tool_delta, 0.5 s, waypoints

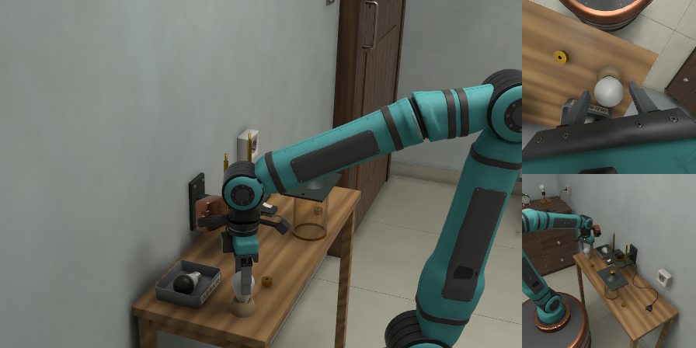R -28 844 1306, 0 100 0, 18 0 -98, 68. Camera 1662, 1 41 91, 100 -1 0

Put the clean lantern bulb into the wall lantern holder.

R501500506500500500495
